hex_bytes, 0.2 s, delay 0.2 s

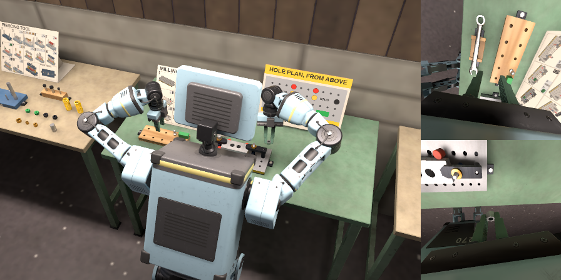R 213 1273 1181, -4 90 -44, 100 0 -9, 16. L -285 1301 1319, 0 100 0, 34 0 94, 36. Base. Camera 1468, -3 73 68, 100 4 0

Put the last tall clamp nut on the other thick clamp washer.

8637F581062D80143CFFF800800800800800800ABE800800800
